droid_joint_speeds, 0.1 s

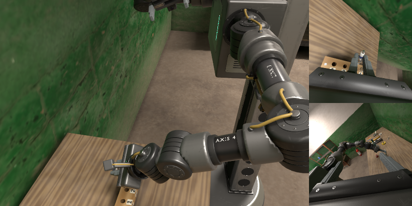R joints 78 11 -45 139 -57 -16 -41, 309 115 1241, -5 98 -18, 92 -2 -39, 110. L joints 82 96 -109 111 -21 10 -72, 438 503 899, 60 -41 -68, -8 -88 46, 15. Torso joints 724. Base. Camera 282 991 1527, 7 -79 -61, -100 -8 0

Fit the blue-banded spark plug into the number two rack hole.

[0.08, -0.01, 0.03, -0.03, -0.01, 0.04, 0.07, 0.00, 0.02, 0.21, -0.28, 0.15, 0.41, -0.12, -0.85, 1.00, -0.028, 0.000, 0.000, 0.00]
